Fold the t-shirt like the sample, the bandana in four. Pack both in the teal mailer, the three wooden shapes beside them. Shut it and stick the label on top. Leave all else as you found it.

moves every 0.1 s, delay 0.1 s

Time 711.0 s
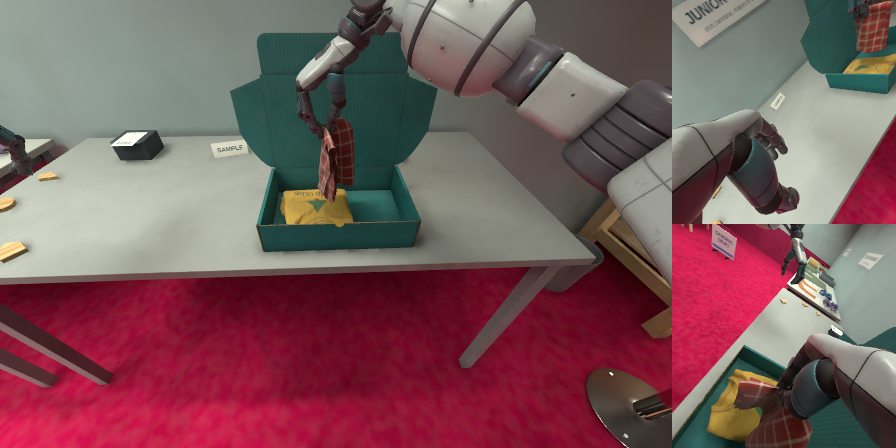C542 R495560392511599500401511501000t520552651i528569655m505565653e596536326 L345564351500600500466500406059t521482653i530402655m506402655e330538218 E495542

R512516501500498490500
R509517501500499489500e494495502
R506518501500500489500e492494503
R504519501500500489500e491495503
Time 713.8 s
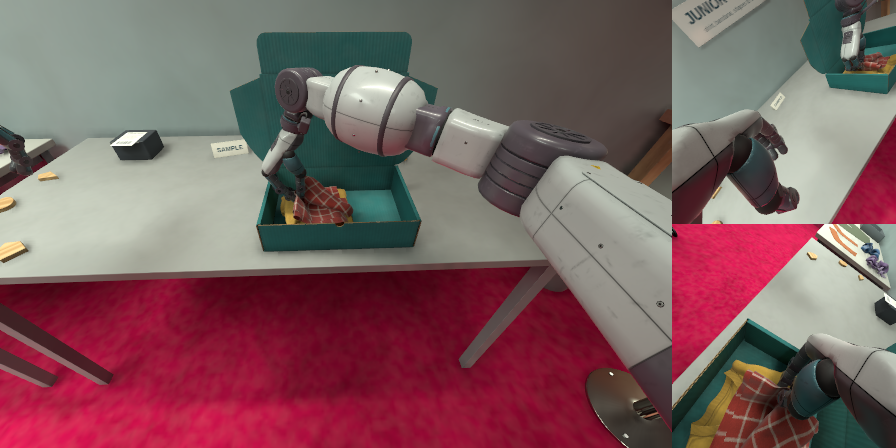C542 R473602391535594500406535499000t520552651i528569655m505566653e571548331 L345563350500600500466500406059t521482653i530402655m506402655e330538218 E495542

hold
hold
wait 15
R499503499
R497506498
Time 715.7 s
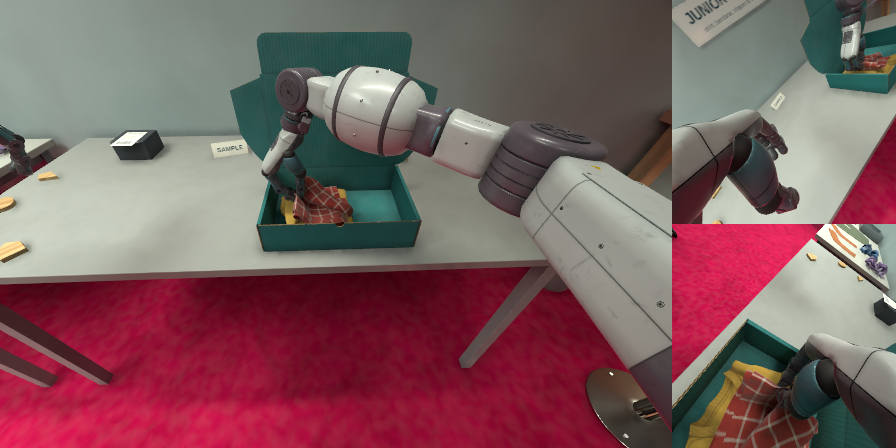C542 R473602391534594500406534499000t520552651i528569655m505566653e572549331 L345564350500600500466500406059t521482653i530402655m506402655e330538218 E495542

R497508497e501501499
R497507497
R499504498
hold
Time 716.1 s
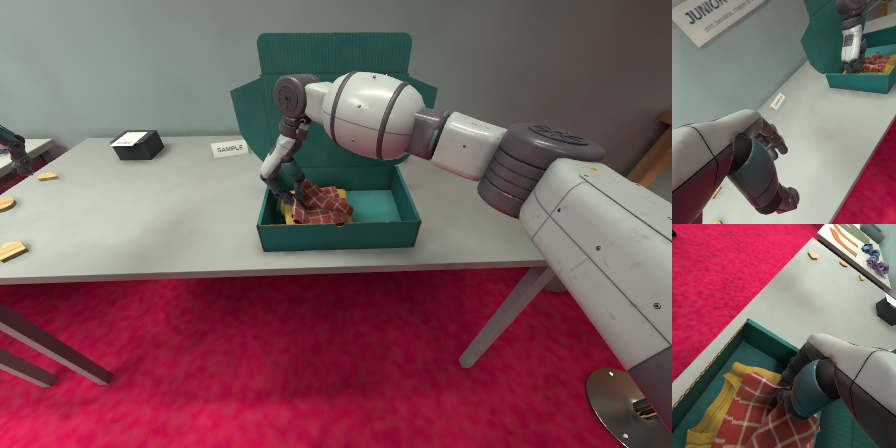C542 R472605389534594500406534499000t520552651i528569655m505566653e571549331 L345564351500600500466500406059t521482653i530402655m506402655e330538218 E495542

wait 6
Rt503514495i501485494m501497498
Rt502502500i502495498m501503501
Rt501493502i501502499m500506501
Rt500491502i500503499m500506501
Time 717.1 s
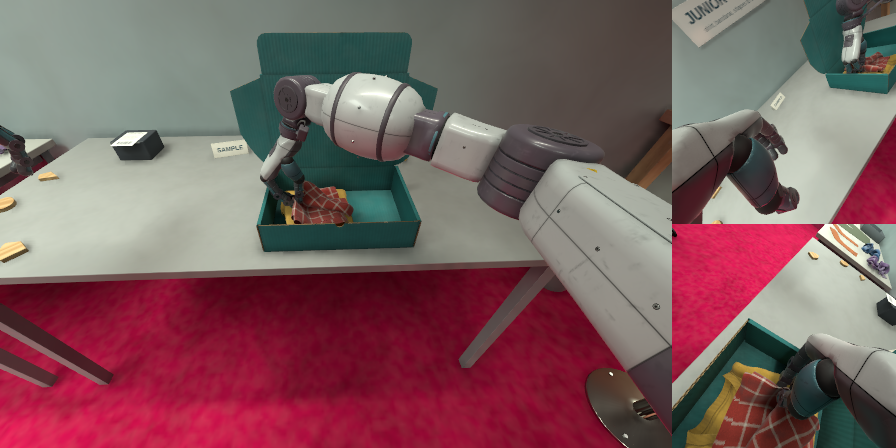C542 R472605389534594500406534499000t521551651i530570655m506567653e571549331 L345564351500600500466500406059t521482653i530402655m506402655e330538218 E495542

Rt500491502m500505501
Rt500495501
Rt500496500i500504500m500505500
Rm500505500
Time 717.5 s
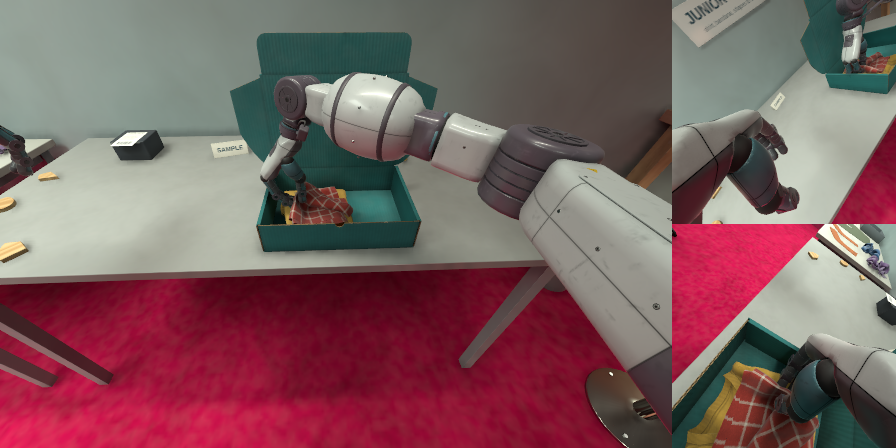C542 R472605389534594500406534499010t521542653i530573654m506573654e571549331 L345564351500600500466500406059t521482653i530402655m506402655e330538218 E495542

Rt500498500m500505500
Rt500498500i500502500m500504500
Rt500498500m500504500
R500498500
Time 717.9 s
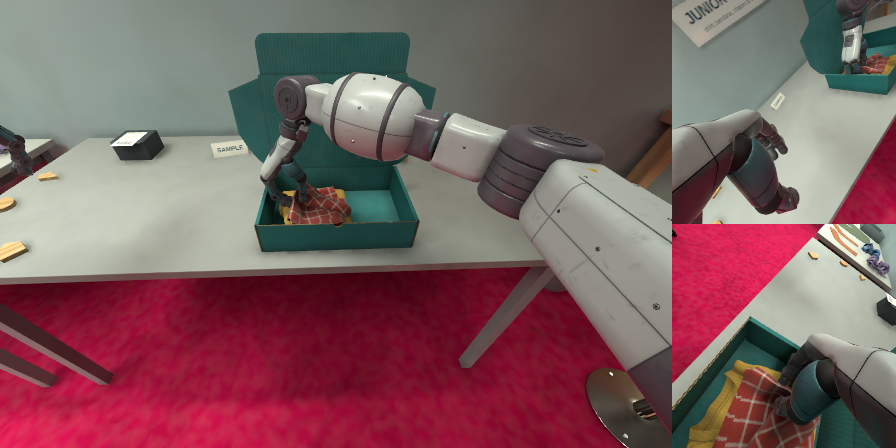C542 R472605389534594500406534499017t521540653i530576654m506578654e571550331 L345564351500600500466500406059t521482653i530402655m506402655e330538218 E495542

hold
Rm500500501
Rt501503500
Rt501506499i500497500m500498500
Rt501508498i500496499m500497499
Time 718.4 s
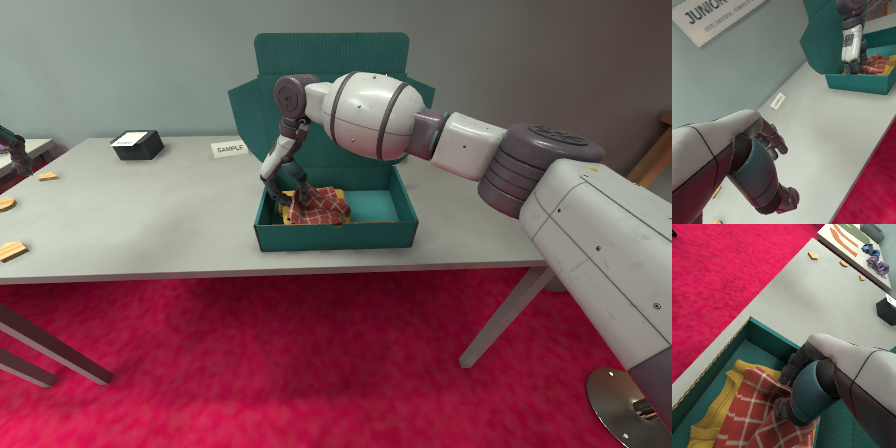C542 R472604389534594500406534499017t521540653i530577654m506580655e571549331 L345564351500600500466500406059t521482653i530402655m506402655e330538218 E495542

R499497500500500501500
R498493500500500502500t500502500
R498489500500500504500t499493502i500504501
R498487500500500505500
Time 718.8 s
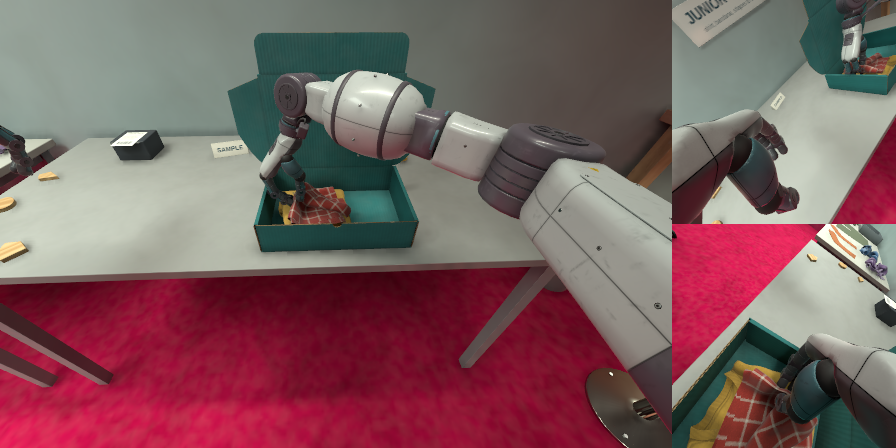C542 R471602389533595500405533499008t522546652i530573653m506577654e572549331 L345564351500600500466500406059t521482653i530402655m506402655e330538218 E495542

R499490500
hold
hold
hold
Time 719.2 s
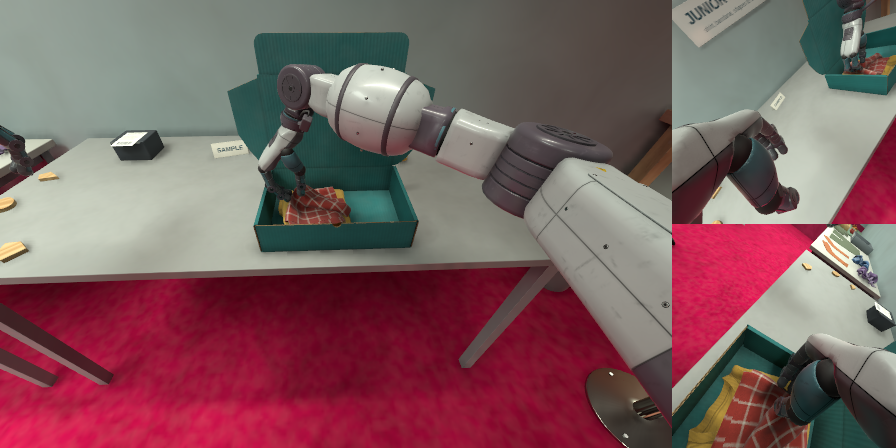C542 R471599389529596500404529499017t521539653i530577654m506577654e573549331 L345564351500600500466500406059t521482653i530402655m506402655e330538218 E495542

R500500500
Rt500501500
R502496499500500502500t500502499m500501500
R505492499500500504500t501506499i500498500m500499500
R511487498500500507500t500501500i500499500
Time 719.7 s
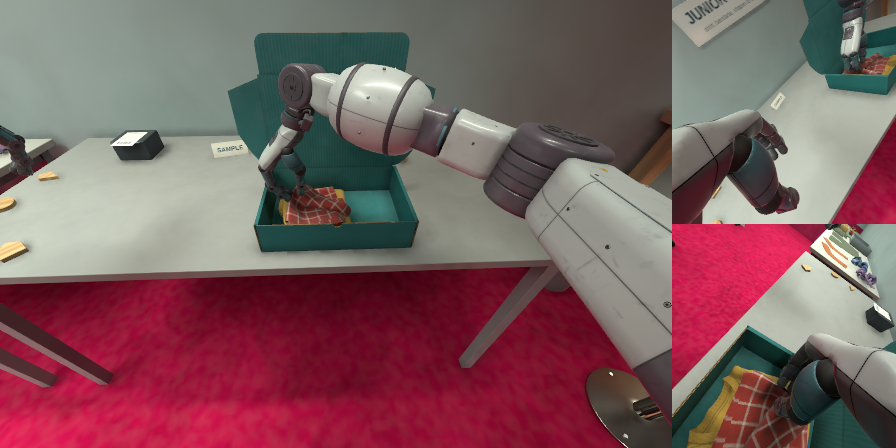C542 R472598389526596500404526499015t521541653i530577654m506577654e575549331 L345564351500600500466500406059t521482653i530402655m506402655e330538218 E495542

R516484497500501509500t500502500m500499500
R519484496500504509500t500498500m500501500
R520486495500507509500t500500501i500498500m500497500
R522489494500510507500t500502499m500499500
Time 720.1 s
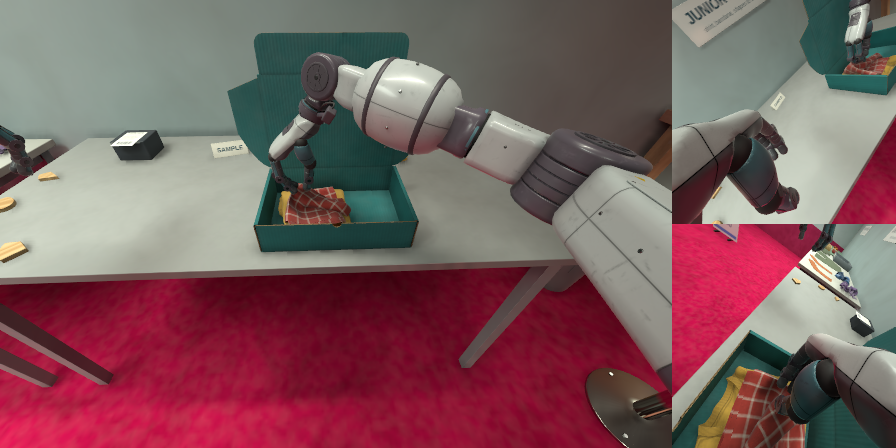C542 R478592388514599500401514504013t521542653i530576654m506576654e588551328 L345564351500600500466500406059t521482653i530402655m506402655e330538218 E495542

R523491494501511507500t500499500i500501500m500501500e538502487
R523492494501511507500t500501500i500498500m500499500
R523493493501511507500t500502500m500499500
R523496493500512506500t500498500i500501500m500501500
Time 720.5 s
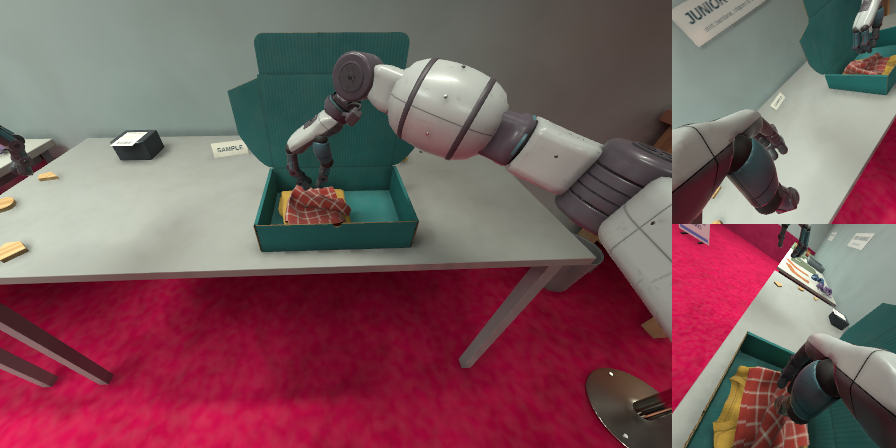C542 R487588385504600500402504520011t521543653i530574655m506575654e603553322 L345564351500600500466500406059t521482653i530402655m506402655e330538218 E495542

R524499493500514505500t500501500i500498500m500498500
R523500493500516503500i500499500m500501500
R522499493500517501500t501508498i500494498m500497499e529494484
R517500493500515500500t500500501i500499500m500499500
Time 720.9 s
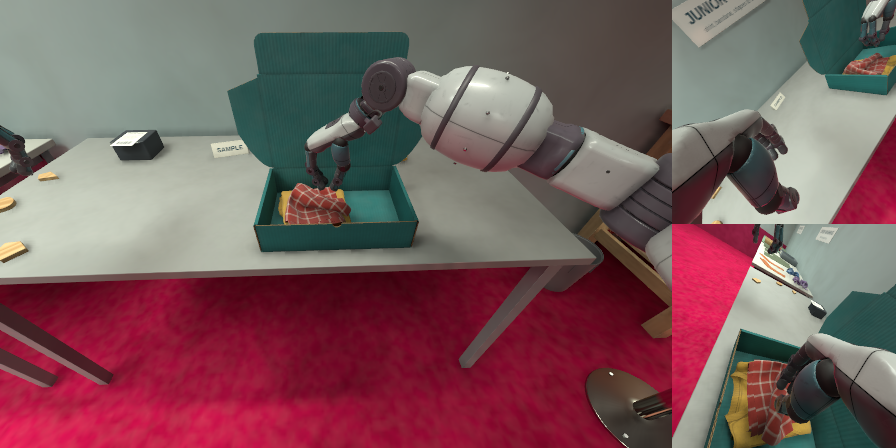C542 R496588382500600500409500541008t522545653i530572654m506575654e616553315 L345564351500600500466500406059t521482653i530402655m506402655e330538218 E495542

R512500495500511500500t500501501i500498501m500496501
R506501497500506500500i500500501m500497501
R503500500t500507498i500496499m500498500
Rt500501500i500499500m500499500
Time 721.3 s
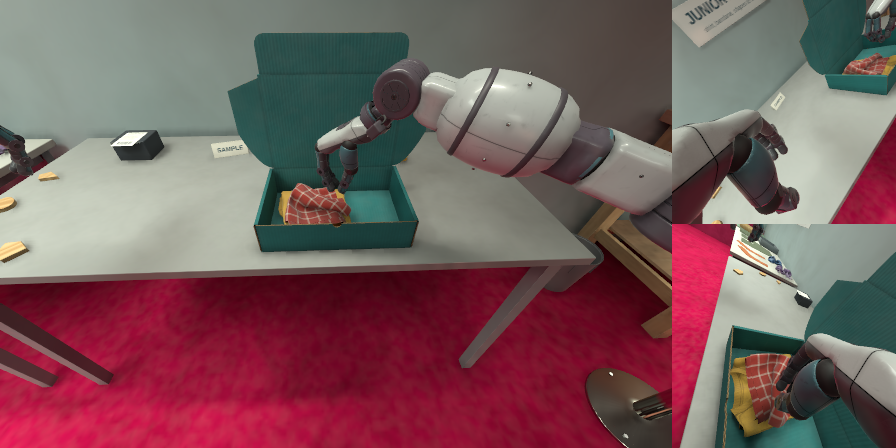C542 R500588381499600500414500551003t522546653i530569654m506571655e621552312 L345564351500600500466500406059t521482653i530402655m506402655e330538218 E495542

Ri500501500
hold
R499501499500503500500
R498501498500506500500
R496503497500511500500
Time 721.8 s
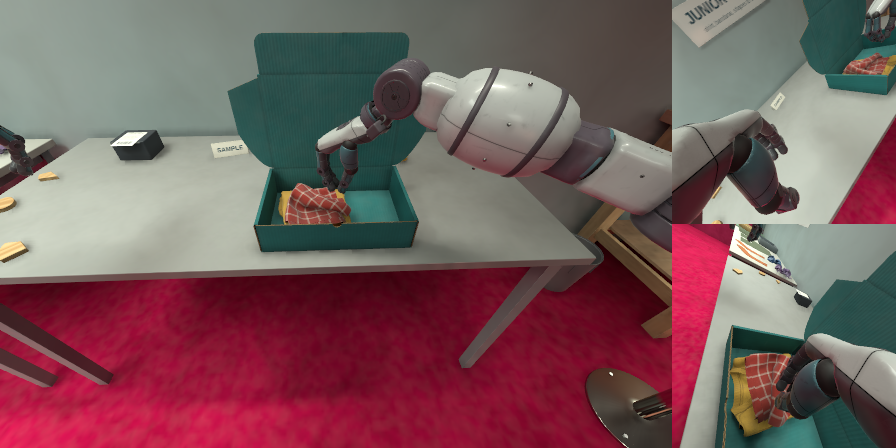C542 R500588381500600500415500552004t521546654i530570654m506571655e621552312 L345564351500600500466500406059t521482653i530402655m506402655e330538218 E495542

R495504496500514500500
R494506496500516500500
R494507496500517499500
R494509496500517499500
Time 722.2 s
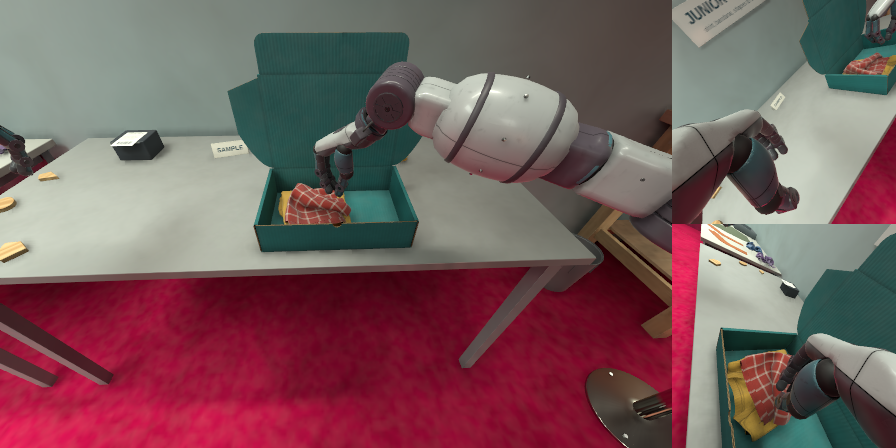C542 R498589379499600500425500567004t521546654i530570654m506571655e620552312 L345564351500600500466500406059t521482653i530402655m506402655e330538218 E495542

R495509496501517500500e495500503
R496510497501516500500
R496510497501516500500
R496512497500516500500
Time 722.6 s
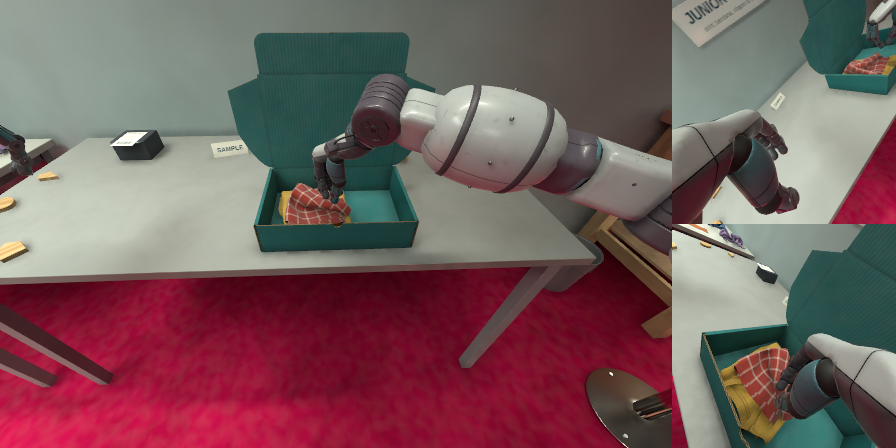C542 R496593378500600500444500583004t521546654i530570654m506571655e618553314 L345564351500600500466500406059t521482653i530402655m506402655e330538218 E495542

R496512497500517500500
R497513498500517499500
R497515498501516499500
R497517498501516499500e487507506
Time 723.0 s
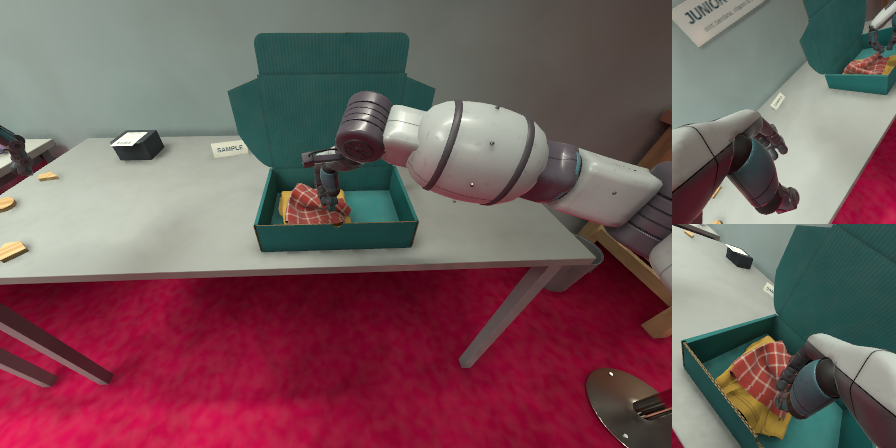C542 R494598377499600500465500594004t521546654i530570654m506571655e614556315 L345564351500600500466500406059t521482653i530402655m506402655e330538218 E495542

R498519498500516499500e487507506
R498517498500514500500e488507505
R498514499500511500500
R500508502
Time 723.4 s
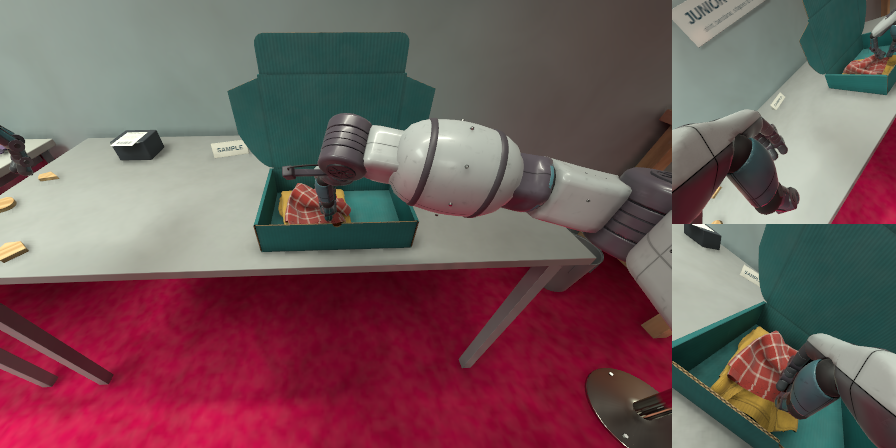C542 R493606376499600500489500599004t521546654i530570654m506571655e609560318 L345564350500600500466500406059t521482653i530402655m506402655e330538218 E495542

R500503505501502499500
R501500509
R501500512502500500500
R502500515
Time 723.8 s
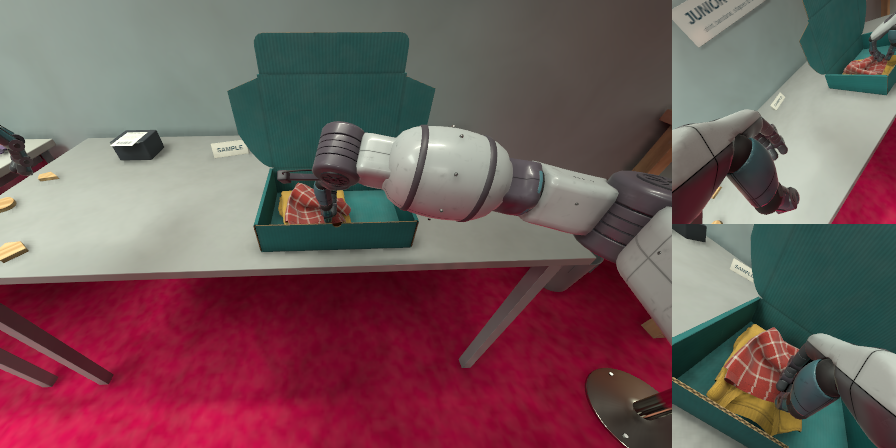C542 R493607378500600501492499600004t521546654i530570654m506571655e608561318 L345564351500600500466500406059t521482653i530402655m506402655e330538218 E495542

R502501515502500500500
R503500515502500500500
R503500514502500500500
R502500515503500501500
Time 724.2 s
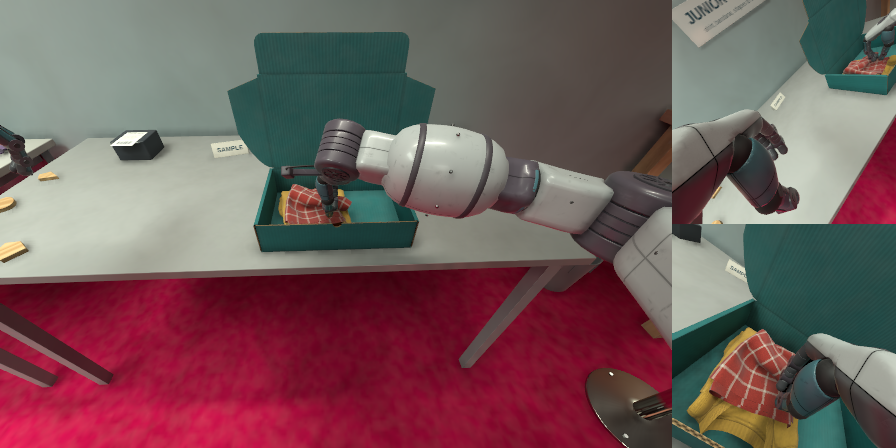C542 R494607385500600503492497600004t521546654i530570654m506571655e607561318 L345564350500600500466500406059t521482653i530402655m506402655e330538218 E495542

R502501515e500499500
R502501514502500500500e499497501
R502499514502500500500e499497501
R502500514502500500500e498500501
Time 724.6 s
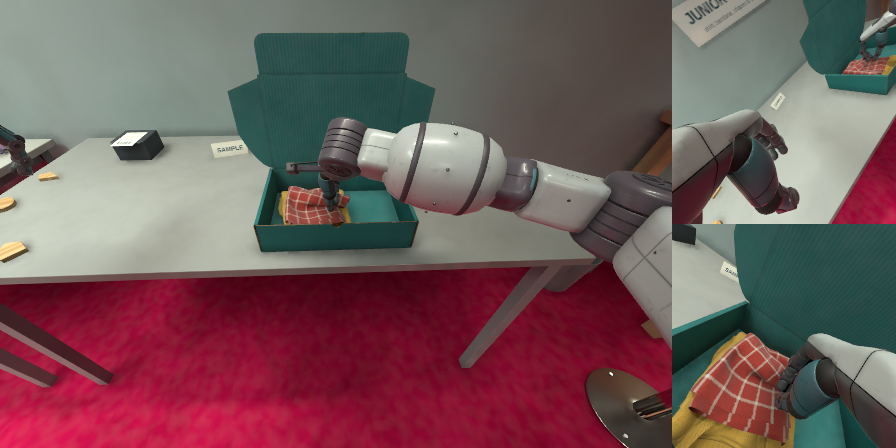C542 R495607390499600506492494600004t521546654i530570654m506571655e607561319 L345564351500600500466500406059t521482653i530402655m506402655e330538218 E495542

R502500515503500500500e498500501
R502501515
R502500514502500501500
R502500515502500501500
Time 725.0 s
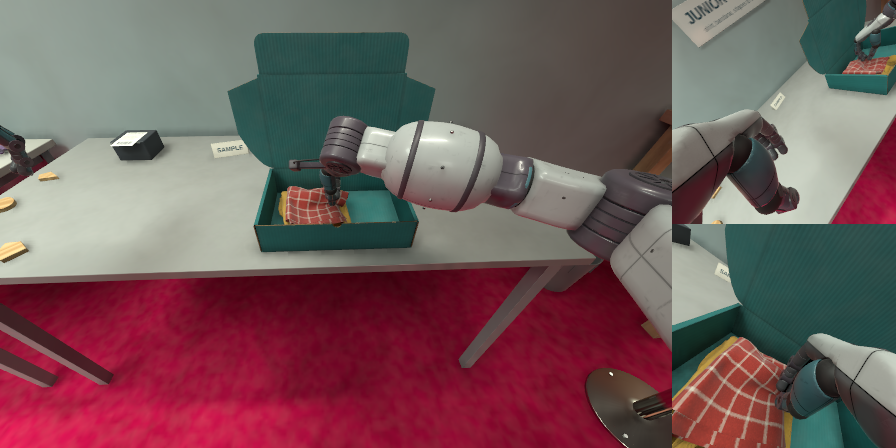C542 R496608396500600509492491599004t521546654i530570654m506571655e606560319 L345564351500600500466500406059t521482653i530402655m506402655e330538218 E495542

R502500514503500500500
R502501514
R502501514502500500500
R502500513502500501500
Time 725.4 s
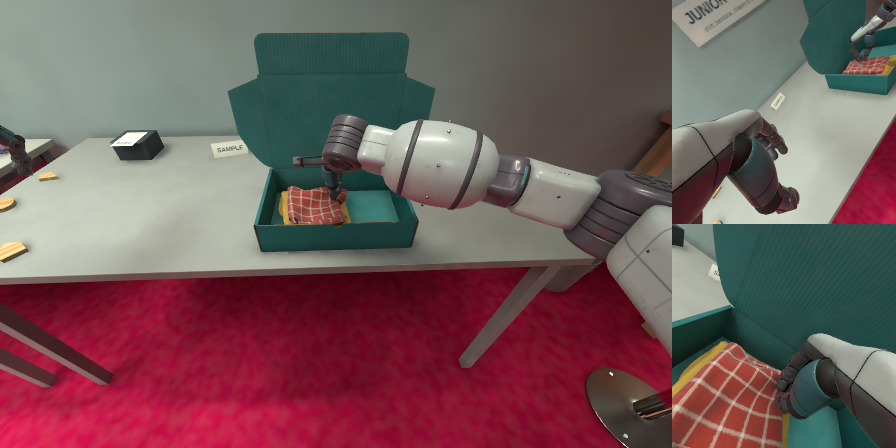C542 R497608403499599512492488599004t521546654i530570654m506571655e605561320 L345564351500600500466500406059t521482653i530402655m506402655e330538218 E495542

R502500510
R501495504501500500500e500495501
R500489500e501492501
R500481496e503490501
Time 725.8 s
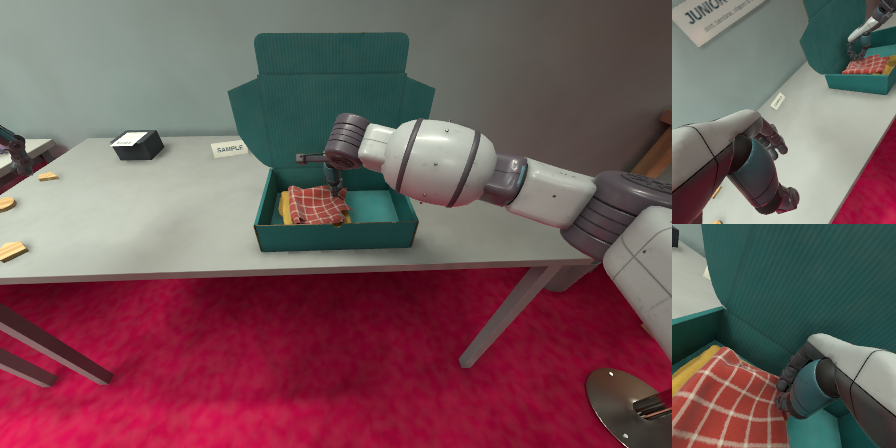C542 R497607406499599513492487599004t521546654i530570654m506571655e604560320 L345564351500600500466500406059t521482653i530402655m506402655e330538218 E495542

R500477491e505489500
R499474487
R498475484
R497483483
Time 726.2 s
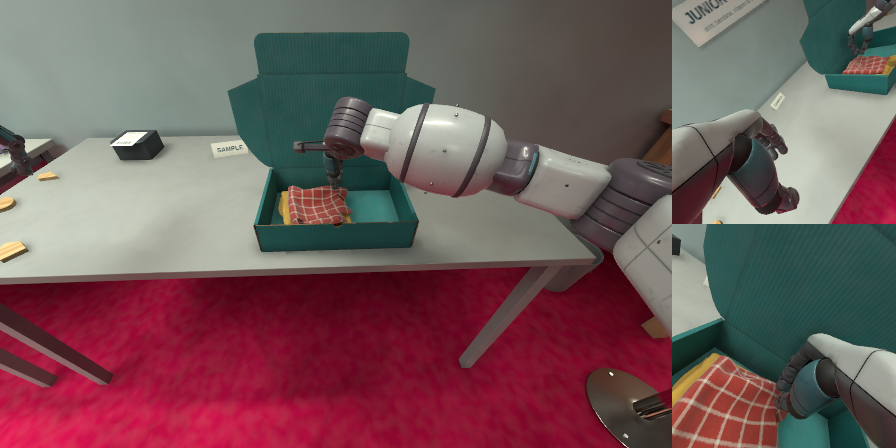C542 R497597403499599514492486599004t521546654i530570654m506571655e606556320 L345564351500600500466500406059t521482653i530402655m506402655e330538218 E495542

R497489487
R498494493
R499498497
hold
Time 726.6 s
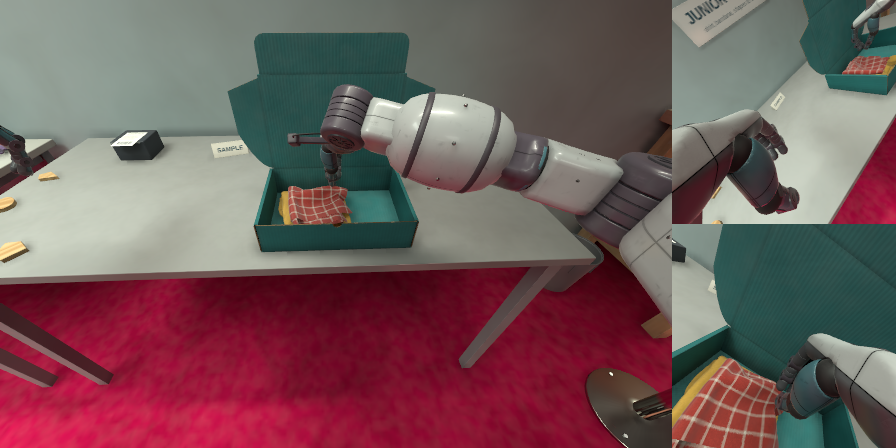C542 R496593398499599514492486599004t521546654i530570654m506571655e607555320 L345564351500600500466500406059t521482653i530402655m506402655e330538218 E495542

hold
R499503497498500500500
R498507494496500500500
R498512492494500499500
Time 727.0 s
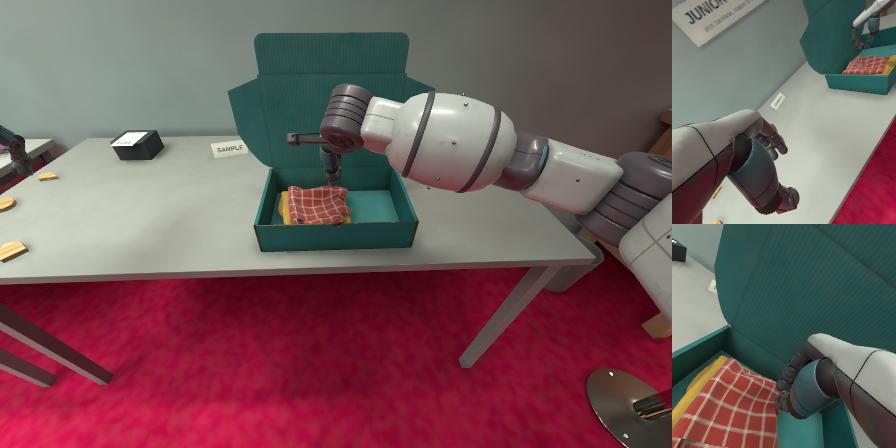C542 R496593397499599512492488599004t521546654i530570654m506571655e606555320 L345564351500600500466500406059t521482653i530402655m506402655e330538218 E495542

R498515492493500499500e498501501
R498518493493500500500
R499519495494500500500
R499520496496500500500
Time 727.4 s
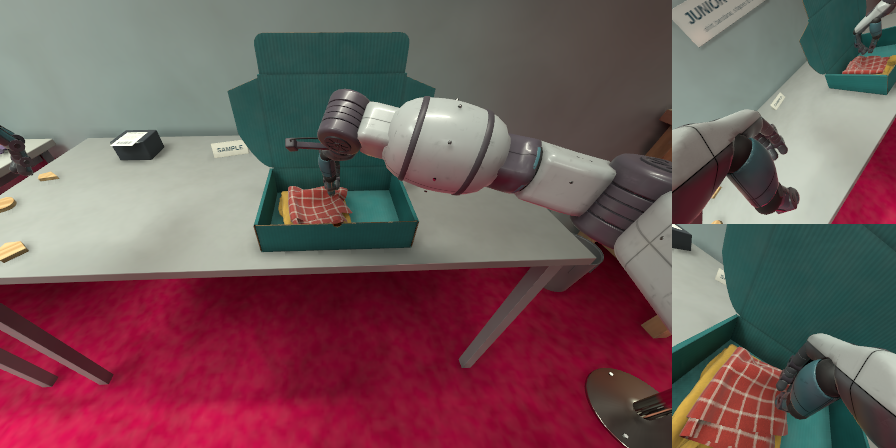C542 R495600393500600503492497600004t521546654i530570654m506571655e605557320 L345564351500600500466500406059t521482653i530402655m506402655e330538218 E495542

R499519497498500500500
R499516498
R499511499
R499506498
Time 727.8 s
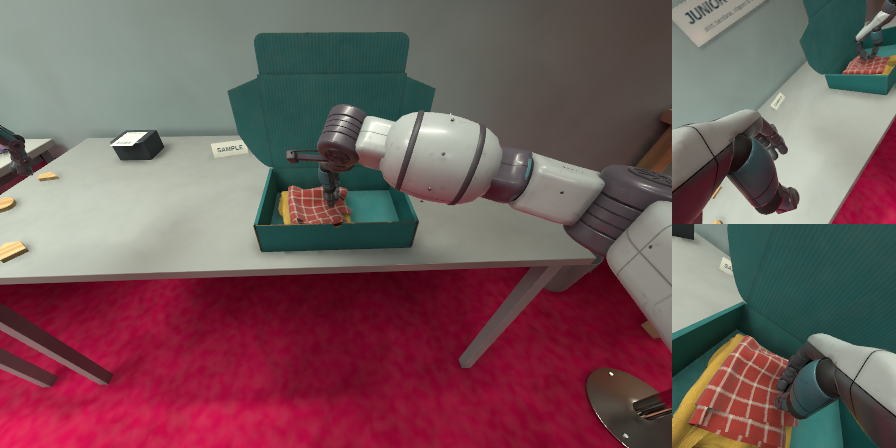C542 R495607392500600500492500600004t521546654i530570654m506571655e605560320 L345564351500600500466500406059t521482653i530402655m506402655e330538218 E495542

R499502496
R499500494
R499500493e501497500
R499500493
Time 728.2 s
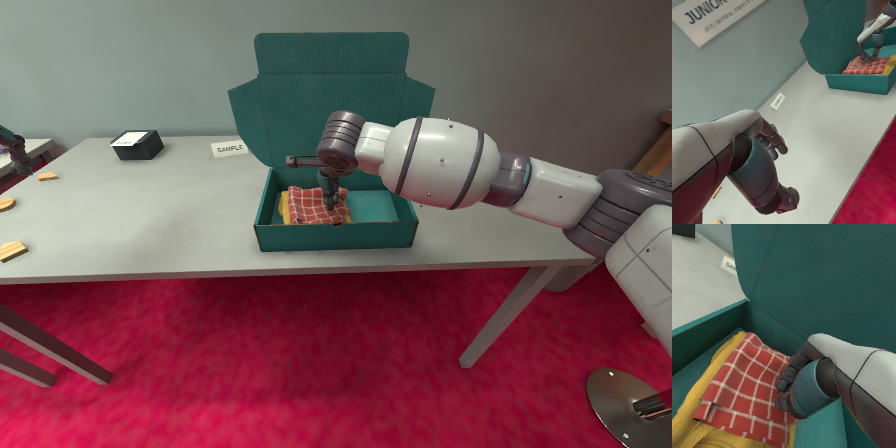C542 R494608390500600500492500600004t521546654i530570654m506571655e605561319 L345564351500600500466500406059t521482653i530402655m506402655e330538218 E495542

R498500492
R498501492
R498500493
R498500493
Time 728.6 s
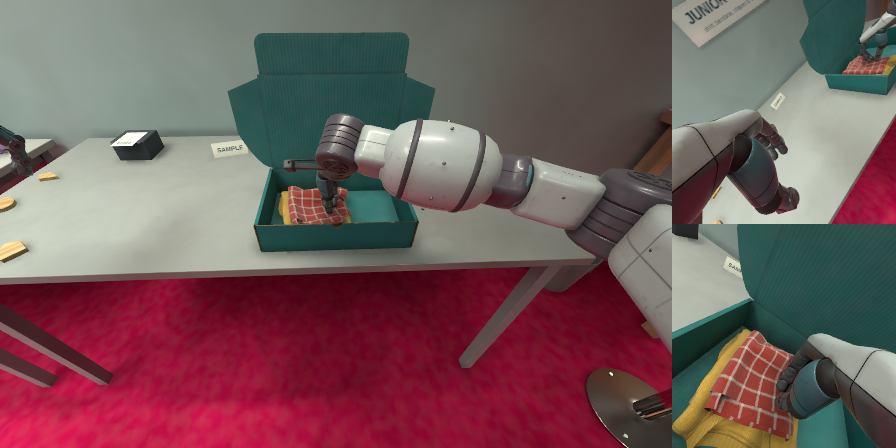C542 R494608387500600500492500600004t521546654i530570654m506571655e606561319 L345564351500600500466500406059t521482653i530402655m506402655e330538218 E495542

R498500492
R499500494
R499500496
hold
